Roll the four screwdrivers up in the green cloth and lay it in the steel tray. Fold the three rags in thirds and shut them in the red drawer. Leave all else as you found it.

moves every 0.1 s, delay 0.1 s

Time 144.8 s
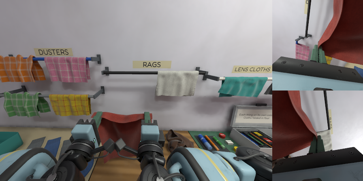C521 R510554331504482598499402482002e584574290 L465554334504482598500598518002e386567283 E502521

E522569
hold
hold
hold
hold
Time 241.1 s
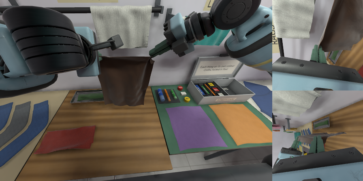C546 R513541335429562533570569521002e614544287 L466540333493547588504588453002e396536283 E495545

R499499512 L499499512 B487500500
R499500514 L499499514 B486500500
R499500514 L499500515 B485500500
R499500514 L498500514 B485500500
R499500513 L498500513 B486500500
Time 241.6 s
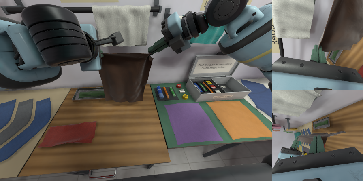C546 R512541342429562533570569521002e610544290 L466540340493547588504588453002e396537284 E495545

R499500512 L498500512 B488500500
R499500511500500500500 L500501511 B490500500
R500500509 L500501509 B492500500
R500500506 L499500505 B495500500
hold
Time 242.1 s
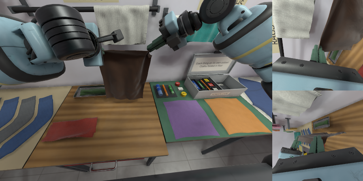C546 R512541349429562533570568521002e607544292 L465540346493547588504588453002e397538284 E495545

R500500501
hold
L500500501
hold
hold
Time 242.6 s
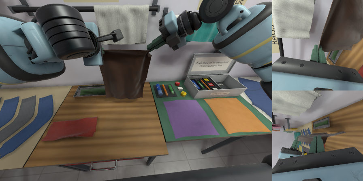C546 R512541349429562533570568521002e607544292 L465540346493547588504588453002e397538284 E495545

hold
hold
R503504500499500499500 L504506500
R506509500498500498500 L508512500499500500500
R508512500498500498500 L510515500
